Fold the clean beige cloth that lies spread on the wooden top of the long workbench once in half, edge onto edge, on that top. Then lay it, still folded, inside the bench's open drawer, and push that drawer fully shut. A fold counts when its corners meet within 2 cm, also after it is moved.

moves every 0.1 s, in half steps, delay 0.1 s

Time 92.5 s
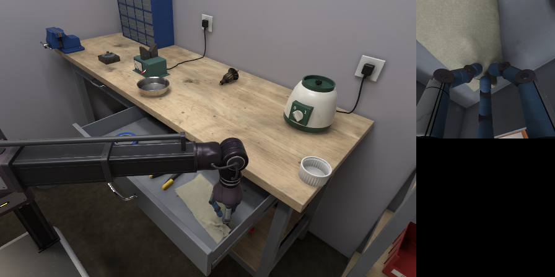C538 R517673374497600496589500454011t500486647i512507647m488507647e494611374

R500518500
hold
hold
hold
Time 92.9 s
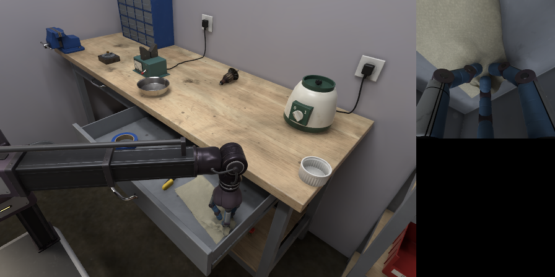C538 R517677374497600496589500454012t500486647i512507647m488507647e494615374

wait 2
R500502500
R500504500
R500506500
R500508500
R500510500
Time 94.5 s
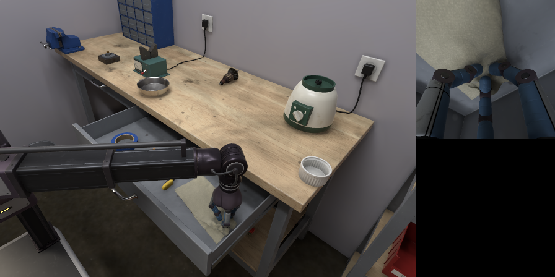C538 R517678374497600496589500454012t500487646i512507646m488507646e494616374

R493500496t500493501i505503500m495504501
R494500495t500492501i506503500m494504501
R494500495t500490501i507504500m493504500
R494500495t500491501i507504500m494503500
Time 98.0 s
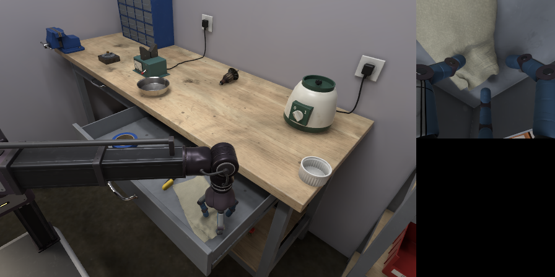C538 R512673371499600499589500455063t500461647i534520646m466520647e487611370

R487500504498480504500t500512500i490494500m511494500
R486500506498480504500t500511500i490494500m511494500
R484500505498478504500t500511500i490494500m511494500
R484500505500478504500t500505500i491495500m505497500
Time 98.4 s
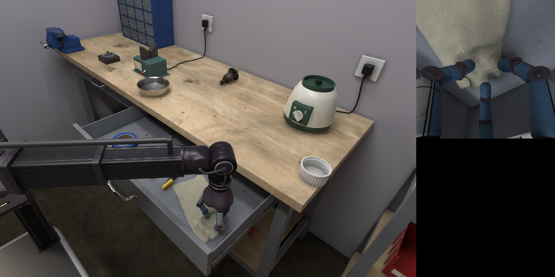C538 R510673372498600498593501464035t500476647i523513647m478513647e486611371

R486500506500478504500t500505500i496497500m505497500
R487500504499478506500t500502499i498499499m503498499
R487500504497478505500t500507497i493496496m509495495
R486500506498478504500t500502499i497498499m503498498
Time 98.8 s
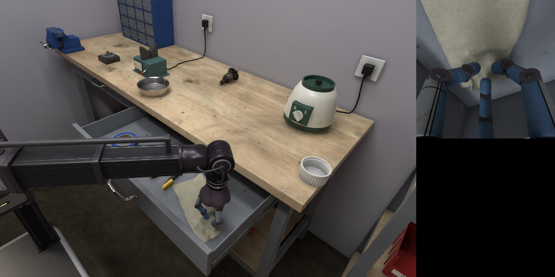C538 R507673373496600497597504477019t500483646i515509646m485509647e485611372

R486500506500480504500t500505498i493496497m507496497
R488500505500482504500t500507497i490494495m509495496
R492500503500486504500m509495495
R495500502t500495503i506503504m494504504
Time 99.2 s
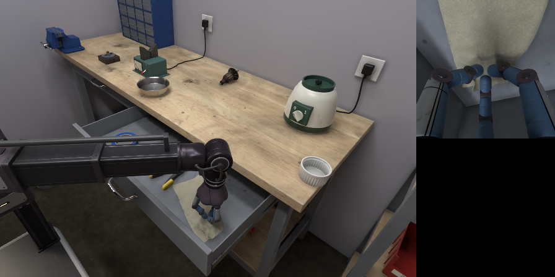C538 R505672373493600496599506489004t500489644i508505643m493504643e484611373

R497500501500496500500m492505504
hold
Ri503502501
Ri501501500
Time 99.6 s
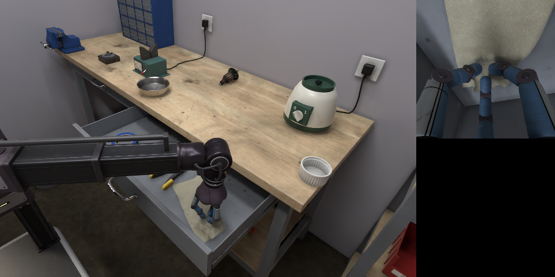C538 R504672374493600495600507493014t500485647i513507647m487507646e483611374

hold
R500508500e500510500
R500520500e500520500
R500526500e500526500
R500522500e500522500
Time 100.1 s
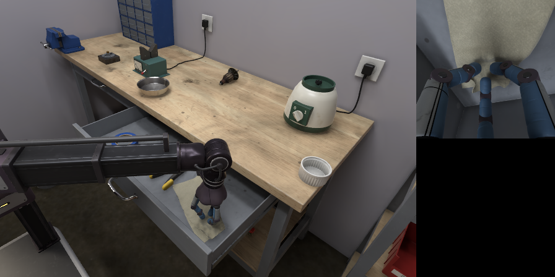C538 R504674374493600495600507493016t500484647i514508647m486508646e483612374

hold
hold
hold
hold
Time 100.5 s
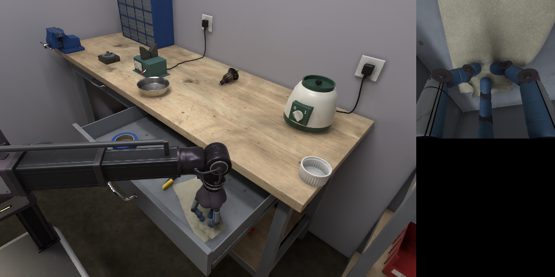C538 R504676374493600495600507493016t500484647i514508647m486508646e483615374

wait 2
R499502497
R498506499
R500508500
R500510500
R500510500
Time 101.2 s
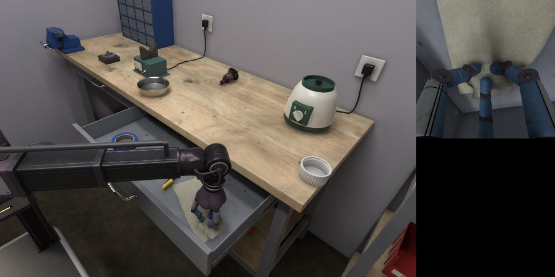C538 R504677374493600495600507493016t500484647i514508646m486508646e483616374

R500512500
R500498500e500498500
hold
Ri503502503m499501502
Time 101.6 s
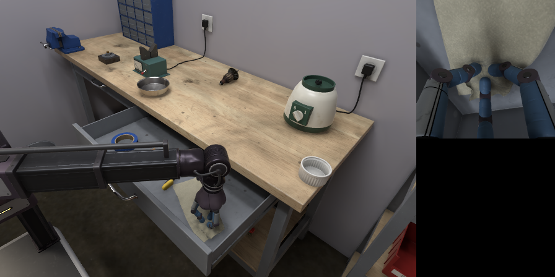C538 R504678374493600495600506493014t500484647i512506645m486507645e483617374

Ri503503503
Ri503503503m500501502
Ri503502502m500501501
Ri504503502
Rt500499500i505503502m499502500
R499500497498500499500t500497500i507505502m496503500
R497500496t500499500i506504502m498502500
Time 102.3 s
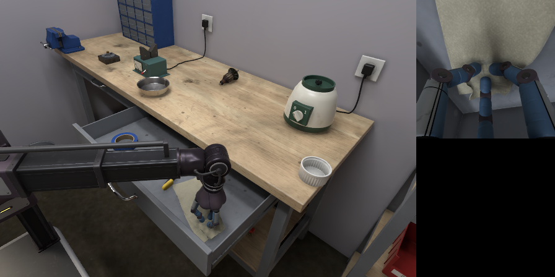C538 R504677374493600495600507493015t500484647i513507646m487508647e483616374

R497500494497500496500t500495500i511506502m493504500
R497502494t500499500i508505502m496503501
R495502493499502497500t500494500i513508502m491505501
R495500493501502498500t500499500i510506503m494503501
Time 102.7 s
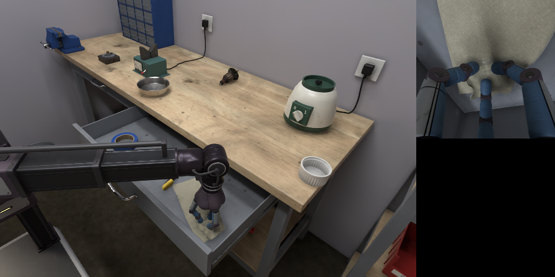C538 R503678373494600494600505493023t500480647i516509646m483511646e482616374

R495500493501504498500t500493500i515509502m489505500
R495500493503504499500t500498500i512507503m493503501
R497502494503504499500t500493500i516509502m491504500
R497502494503504499500t500495500i515508502m498501500
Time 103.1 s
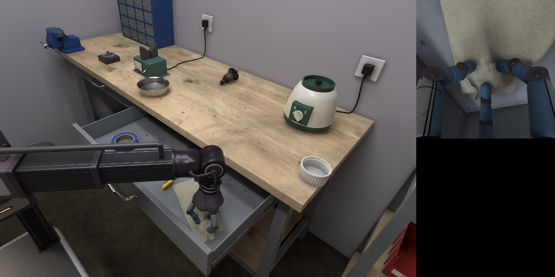C538 R502677372496600495600504491038t500475647i523513646m475515647e480616372

R497502496503504499500
Ri512507502m502499500
hold
Rm501499500
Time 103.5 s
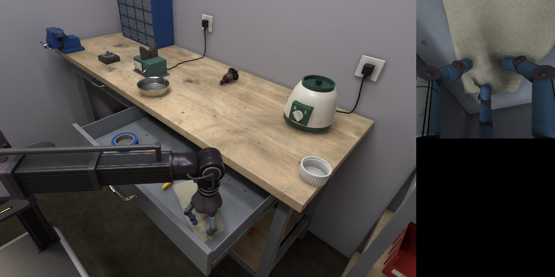C538 R501678371496600497599503489046t500470647i528516645m473516647e479616370

Rt500501500i510506502m501499500
Rt500505499i499499501m504497499
Rt500508498i493496499m508495497
hold
Ri495497500m504497499
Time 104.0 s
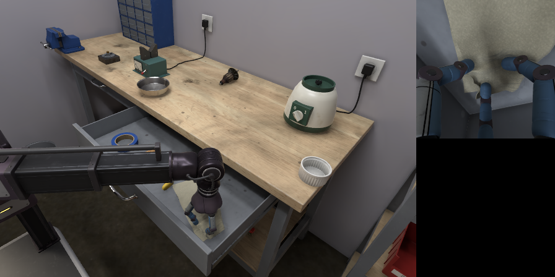C538 R502678371497600498599503489040t500474646i528517645m478513646e479616370

Rt500501500m500500501
Ri501500501
Rt500499501
R496500498500502500500t500496501i502501501m496502501
R496500495500504500500t500493501i503502502m494504501
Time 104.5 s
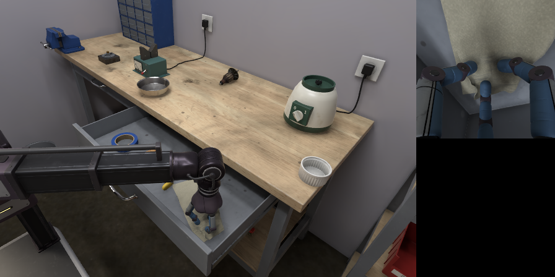C538 R502678371496600497599504489032t500477646i524514645m481511645e479616370

R494500495500506500500t500488501i507504502m489506501
R494500495500506500500t500494501i503501502m494503501
R492500494503506499500t500492500i508504502m491505501
R492500494503506499500t500497500i506503502m496502500
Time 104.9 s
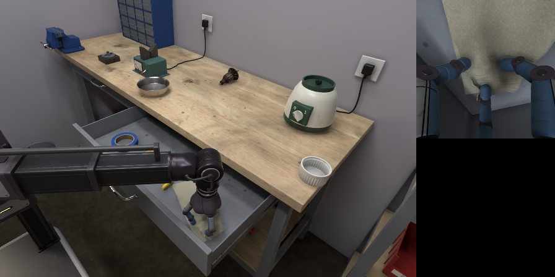C538 R501678370497600498599503486047t500468647i526516645m473516646e478616369

R493500492t500492500i512506502m492504500
R493500492500506500500t500497500i508504502m497502500
R494500495500506500500t500493500i513507501m492505500
R494500495500506500500t500497500i511505502m495503500
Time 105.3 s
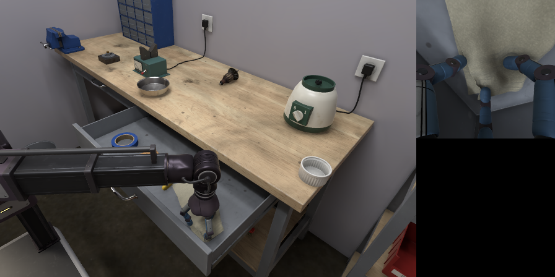C538 R500678369498600500598502482060t500461647i532519646m467519646e476616368

R494500495500506500500t500492500i515508501m490505500
R493500496i515508501m490505500
Ri515508501m491505500
Rm493503500
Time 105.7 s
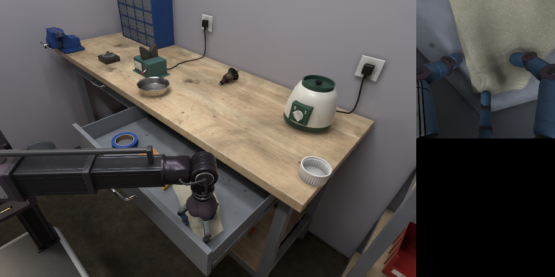C538 R498678368498600500598502479079t500454647i542524646m459524646e475616366

Rm499500500
R502502501i504502500m503498500
Ri502501500m504498500
Ri500500501
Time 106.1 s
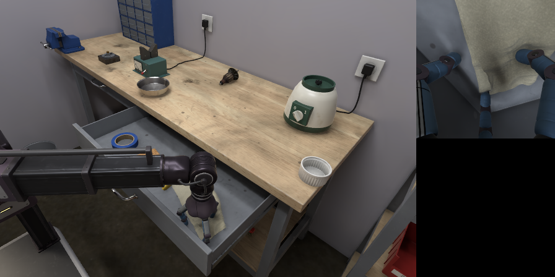C538 R498678368498600500598502479085t500453647i548527646m457525646e474616366

Ri499500501m502499500
Ri498499501
R500494500i497499501e505492503
R500482500498500504500i496498501e505480503
R500470500i495498501e505470503
R500470500i495498500e505470503
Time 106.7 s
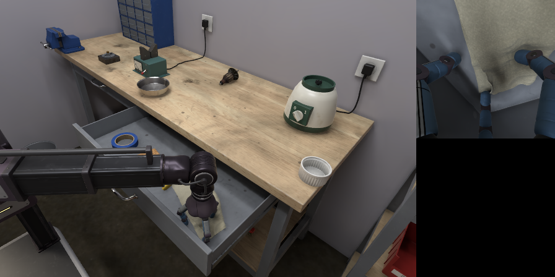C538 R498677368498600501598502479082t500453647i545526647m459524646e474615366

hold
hold
hold
R512500515501506498500t500498500i501500500m499501500
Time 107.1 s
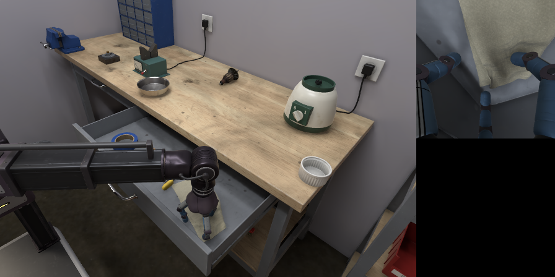C538 R498673368497600500598503479079t500453647i541524647m459524646e475612366

R526500529502512496500
R540500545503518495500
R548500552504522493500
R552500556504524493500
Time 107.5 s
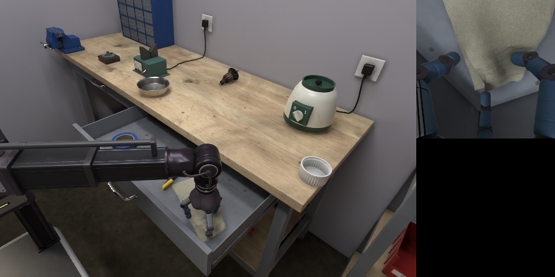C538 R502673372499600501597501474081t500451647i541524647m458524646e477612369

R551500558505524491500
R544500550504520493500
R534500538503516495500
R519500524
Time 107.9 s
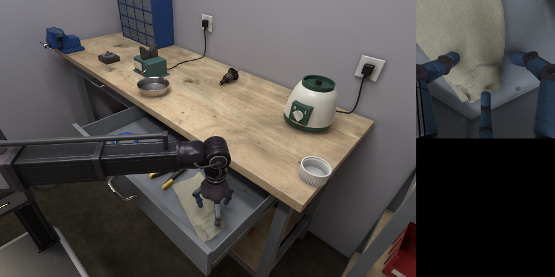C538 R510673382503600503592498461081t500451647i542524647m458524646e483612377

hold
hold
hold
hold
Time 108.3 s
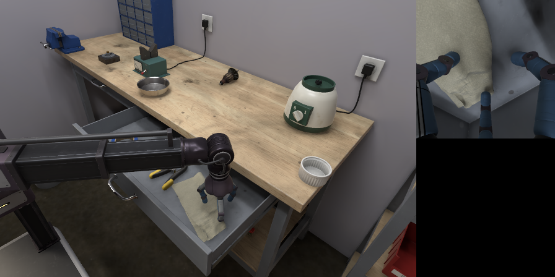C538 R513673385504600503590497457081t500451647i542524647m458524646e485612379

R501506498e498508499
R501516498e500516500
R500522500e500522500
hold
hold
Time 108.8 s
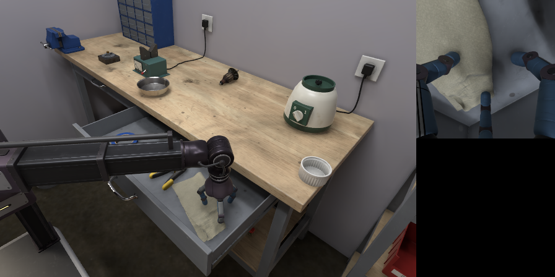C538 R513676385505600503590497457081t500451647i542524647m458524646e485614379

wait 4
R500502500
R500504500
R500506500
R500506500
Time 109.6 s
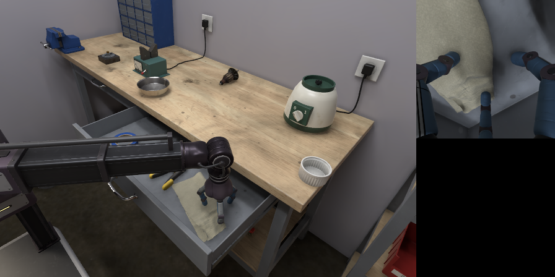C538 R513676385505600503590497457081t500451647i542524647m458524646e485615379

R501508498
R501510498
R500510500
R500500500e500500500
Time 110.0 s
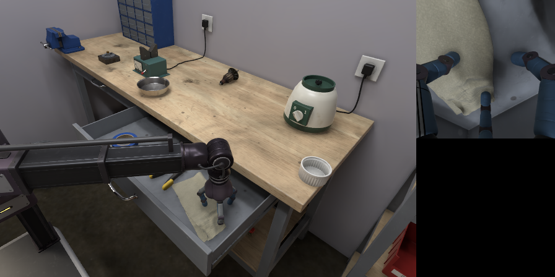C538 R513678385505600503590497457081t500451647i542524647m458524646e485616379

Rm499500501
Rm498499502
Rt500499500
hold
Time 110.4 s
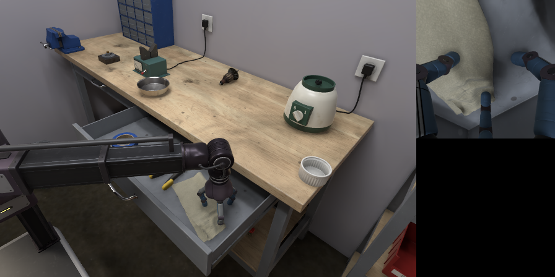C538 R513678385504600503590498457081t500451647i542524647m458524646e486616379

hold
R500500496
R499500488503496499500
R497500480501494498500m497501501
R495500475501490498500
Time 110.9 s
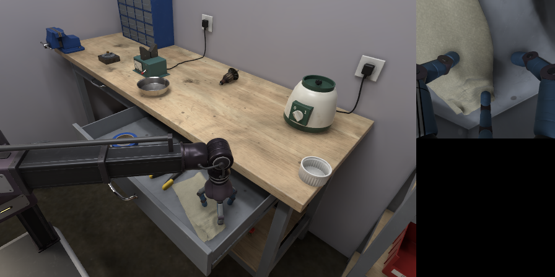C538 R513678384505600503591497458080t500451646i542524647m459524647e485616379

R493500474500490500500
R491500475502492501500m495502501
R486500475502494501500
R483500476502494501500
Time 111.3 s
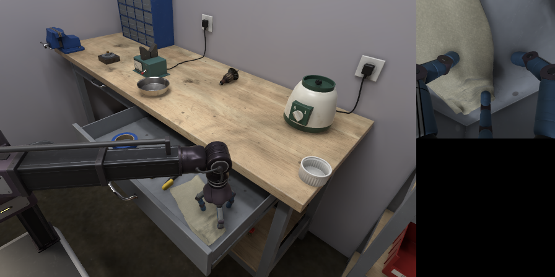C538 R512678380505600502593496463080t500451646i542524647m459524647e484616376

R481500476
R480500478m495501500
R480500478m494501500
R480500478
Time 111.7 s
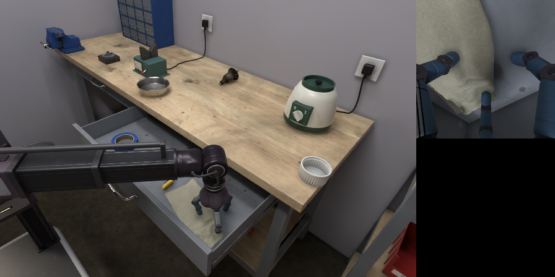C538 R509678377505600503594497465081t500451646i542524647m458525647e481616372

R482500482
R485500485
R491500491t500500501m498499501
Rm499499501
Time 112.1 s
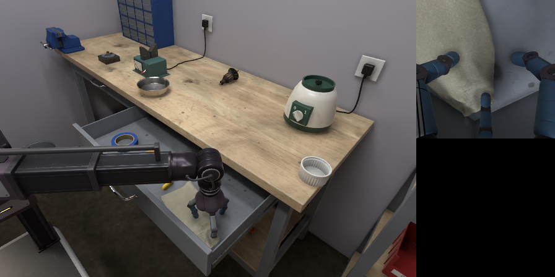C538 R506678373505600503594497465084t500451646i542524647m455526646e478616369

R497500496m499498501
Rm500498501
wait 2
Rm500497501
R500494500t500500499m500497500e496492498
R500478500e496478498
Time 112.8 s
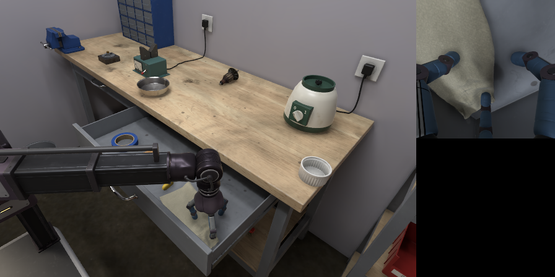C538 R505678373504600503594497465083t500451647i542524647m456526647e478616369

R500460500m501497500e497460496
R498446499m501500500e497448496
R498448499e496448498
R500462500m501502500e498462499
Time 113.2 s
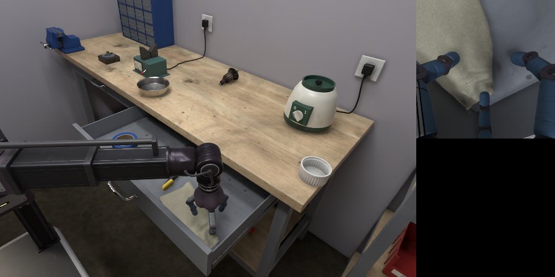C538 R505671373504600503594497465082t500451646i542524647m457523647e478611369

hold
hold
hold
R500496500512492486500t500502501i498499500m502499500
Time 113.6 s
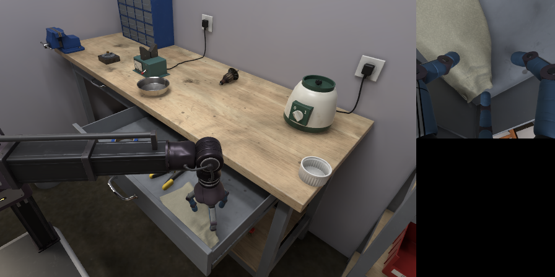C538 R505668373504600503594497465082t500451646i542524647m457525647e478606368

R500490500523484473500t500508501i493496500m507496500
R498478499535476458500t500512501i490494500m510494500
R497462501542472450500t500512500i490494500m510494500
R497446501544470442500t500513500i489494500m511494500
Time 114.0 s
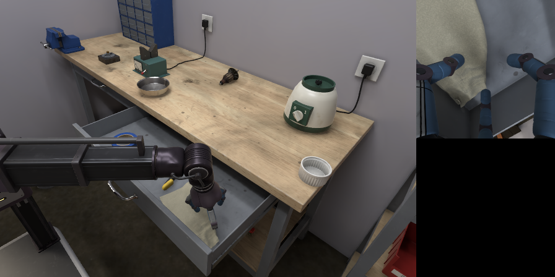C538 R506666373519597518595486473065t500460647i535520647m464521647e471606363

R497430501543470439500t500514499i489494499m511493499
R493416496540472435500t500514500i489494500m511493500
R487406491535472433500t500513500i489494500m511493500
R473398479530472430500t500512500i490494500m511494500
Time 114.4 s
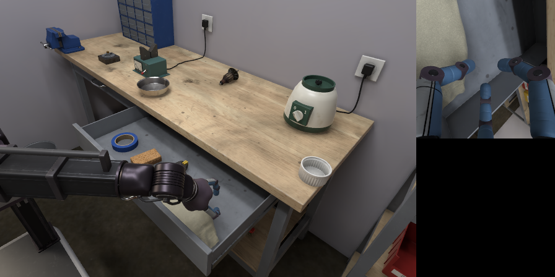C538 R506654374545577546589458483036t500476647i523513647m476513647e455606349

R459396470521470430500t500506500i489493500m511494500
R441408454513474435500t500506499i495497499m506497499
R424424438504476444500i495497500m505497500
R411444424497482453500t500504499i496498498m504498498
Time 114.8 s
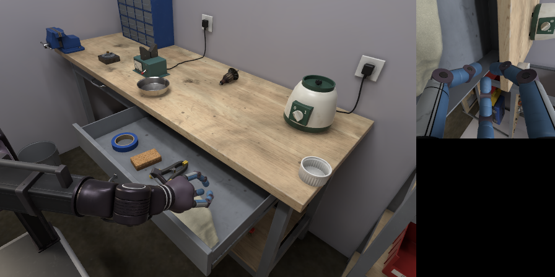C538 R499636369561549562569428489014t500486647i513507647m487508647e439606336

R405458417492484462500t500508497i490495495m510494495
R403474414491488473500t500501500i498499499m502499499
R403488414491490482500t500504498i494497497m506496497
R416496423492494489500t500497502i503502503m497502503
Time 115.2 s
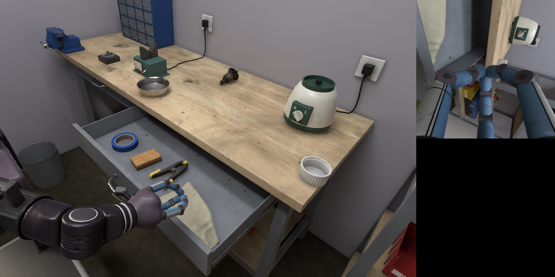C538 R483629355565538567553415497002t500491645i508505644m492504645e421606323

R435500439493496492500m497502502
R462500465m497502502
hold
Ri501500500
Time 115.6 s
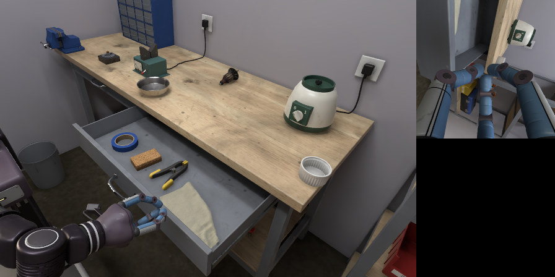C538 R472629345565537567549413501007t500489647i510506647m490506646e410606314

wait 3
R500502500
R500506500
R500518500e500516500
R500532500e500532500
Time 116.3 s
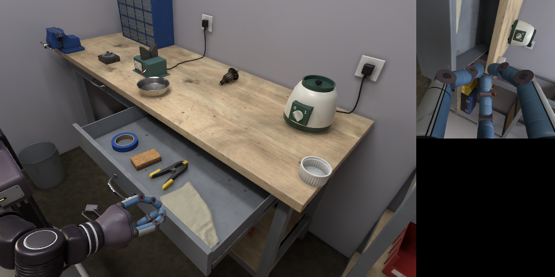C538 R472630345565537567549413501008t500488647i510506647m490506646e410606314

R500548500e500544500
R500560500e502552501
R500570500e504556502
R500570500e502558501
